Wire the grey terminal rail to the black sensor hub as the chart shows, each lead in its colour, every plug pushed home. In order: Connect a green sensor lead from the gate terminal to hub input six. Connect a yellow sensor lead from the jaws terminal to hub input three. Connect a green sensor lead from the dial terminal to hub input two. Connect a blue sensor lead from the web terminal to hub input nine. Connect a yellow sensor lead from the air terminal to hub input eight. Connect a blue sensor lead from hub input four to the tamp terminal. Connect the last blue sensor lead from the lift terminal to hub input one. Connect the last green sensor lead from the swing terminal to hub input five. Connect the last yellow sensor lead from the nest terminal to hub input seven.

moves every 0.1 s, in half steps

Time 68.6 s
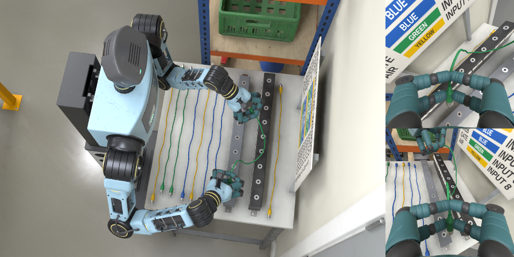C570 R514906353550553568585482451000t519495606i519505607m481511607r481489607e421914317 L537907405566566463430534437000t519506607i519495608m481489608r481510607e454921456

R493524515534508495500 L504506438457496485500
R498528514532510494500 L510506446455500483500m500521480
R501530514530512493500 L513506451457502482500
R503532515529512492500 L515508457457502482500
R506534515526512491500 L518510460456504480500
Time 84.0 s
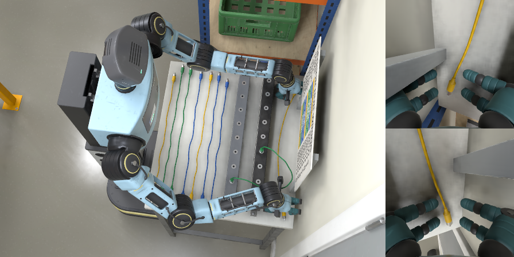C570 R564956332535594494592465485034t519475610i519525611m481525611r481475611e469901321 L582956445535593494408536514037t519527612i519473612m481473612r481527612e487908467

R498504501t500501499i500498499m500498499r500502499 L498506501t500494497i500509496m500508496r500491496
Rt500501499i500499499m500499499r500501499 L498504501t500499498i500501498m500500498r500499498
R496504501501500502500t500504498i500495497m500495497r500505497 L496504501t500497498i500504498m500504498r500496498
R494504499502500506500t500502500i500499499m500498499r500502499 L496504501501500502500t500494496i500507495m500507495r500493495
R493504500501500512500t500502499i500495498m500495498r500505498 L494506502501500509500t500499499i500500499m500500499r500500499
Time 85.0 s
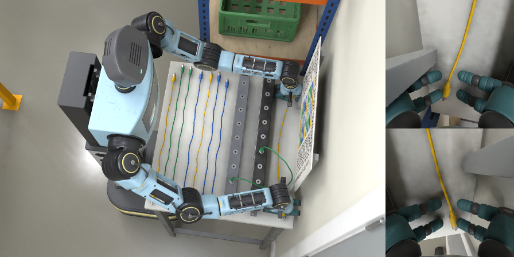C570 R562959333515599497598485485020t519481608i519518608m481518608r481482608e476897326 L579959446516599498402516515021t519519608i519482608m481482608r481518608e494903464

Rt500504498i500494497m500494497r500506497 L491502501503500520500t500492495i500513492m500513492r500487492
R492500503501500509500t500500501i500502502m500502502r500499502 Lt500501502i500498502m500498502r500503502
Ri500502501 L496496501500500503500
Rm500503502r500497502 Lt500504503m500490507r500510507
R497498500 Lm500494503r500505503
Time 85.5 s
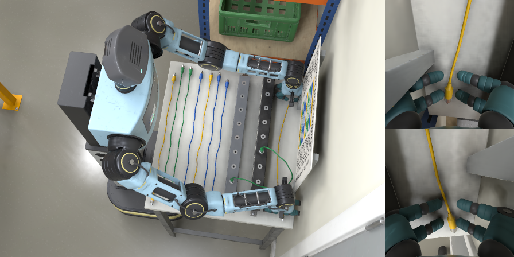C570 R561959333508600499598491484021t519482609i519518609m481518609r481482609e480894329 L578959446509600498402509515019t519518609i519483608m481482609r481518609e498898463

Rr500499500 Lm500498501r500501501
L497502500
R497502502499496498500
R497504502 L497506500
R498508501 L497510500
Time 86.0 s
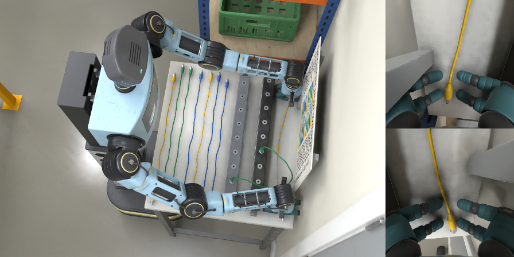C570 R561959333509600498599491486021t519482609i519519609m481518609r481482609e480894329 L578959446509600498402509515019t519518608i519482609m481481609r481518608e498898463

R498510501 L499512498m500501500
R501510502 L500512500t500502501
R501510502 Lr500502502
Rt500499502i500499500m500499500r500499502 Lt500501502i500501500m500501500r500501503
Rt500503502i500495500m500495500r500503502 Lt500497502i500505500m500505500r500497502
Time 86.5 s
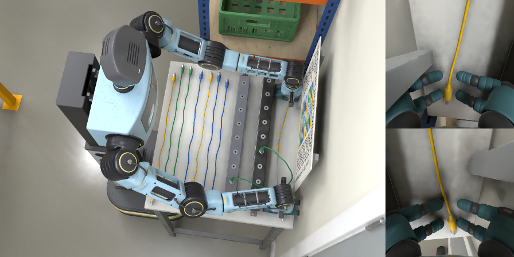C570 R560960333509600499599491486019t519483607i519518609m481518609r481483607e480893330 L578960446509600498402509515018t519517607i519482609m481482609r481517607e499897462

hold
Rt500503502m500495500r500503502 L502512499t500497502i500505500m500505500r500497502
Rt500503502i500495501m500495500r500503502 Lt500497502i500505500m500505500r500497502
Rt500503502m500499500r500501502 Lt500497502i500505500m500501500r500501502
Rt500504501i500495500r500498501 Lt500496502i500505500r500502502
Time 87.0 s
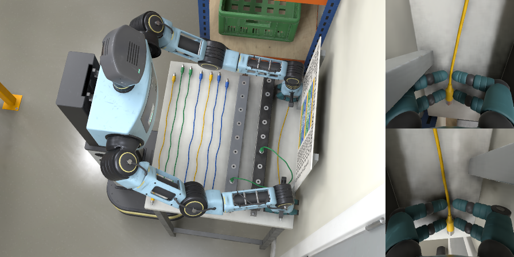C570 R560960334509600499599491486006t519490608i519511609m481514610r481487608e480893330 L578960446509600498402509515004t519510608i519490609m481487609r481513607e499897462

Rt500504501i500495499r500498501 Lt500496501i500505500
Rt500504501i500495500 Lt500496501i500505500
Rt500504501i500495500 Lt500496501i500505500
Rt500499501i500499500 Lt500497498i500506496m500506496r500495498
Rt500505496i500490492m500489492r500509495 Lt500492493i500514488m500516488r500486491
